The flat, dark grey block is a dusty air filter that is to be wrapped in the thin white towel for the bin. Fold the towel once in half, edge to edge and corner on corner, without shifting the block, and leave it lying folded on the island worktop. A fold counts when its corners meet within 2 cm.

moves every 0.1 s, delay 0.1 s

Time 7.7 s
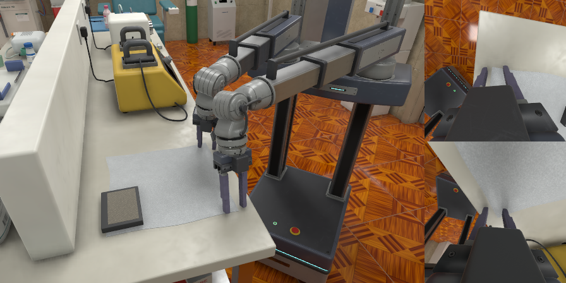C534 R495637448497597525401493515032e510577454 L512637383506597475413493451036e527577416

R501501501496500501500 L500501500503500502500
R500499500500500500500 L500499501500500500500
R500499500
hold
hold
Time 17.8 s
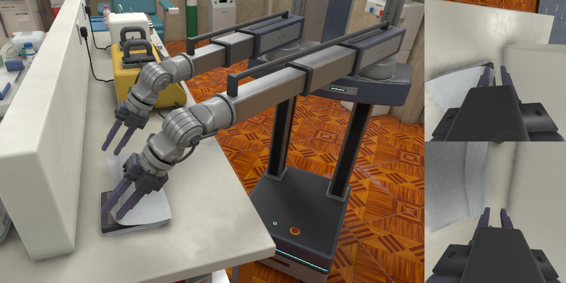C534 R425628428445582484421443479024e476577457 L442625366438576484426436480024e500577392

R498480500497500513526 L499483500497500510526
R505477501496500514500 L505480502497500511500
R508478502496500513500 L508481502497500510500
R508479502497500512500 L508482502497500509500
R516478505497500513500 L516482504497500510500
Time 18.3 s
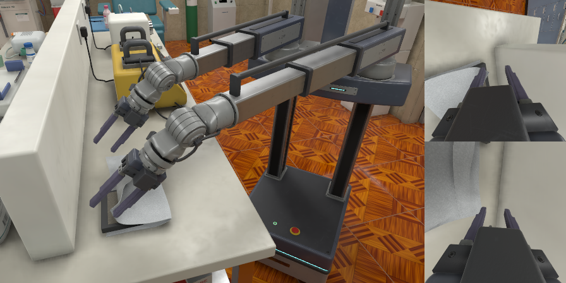C534 R425621428432570480432429482050e485576460 L442619366428567482435426482050e507576395

R530475508496500514500 L529480508497500511500
R545474512496500514500 L545479512497500511500
R555477515497500512500 L555481515498500509500
R555482515498500509500 L555486515498500507500
R549488514498500506500 L549491513499500504500
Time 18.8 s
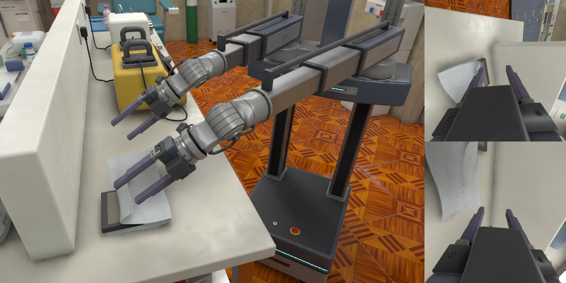C534 R442611432419554477448416486050e509577468 L459611371419554479448416486050e531577402

R534493509 L534494510499500503500
R518497505 L518497505
hold
hold
hold
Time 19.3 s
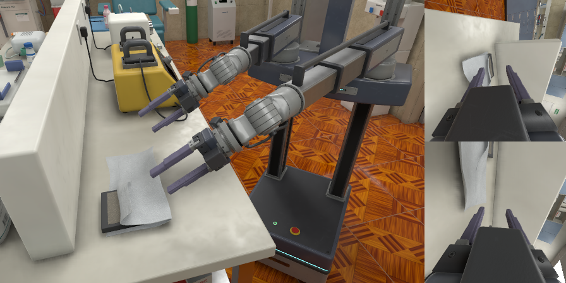C534 R453608435417551476451414487050e518577472 L471609374417551479451414486050e540577406

L500500500500500500500
hold
hold
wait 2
L488508511502501496490
L476518522504502490500
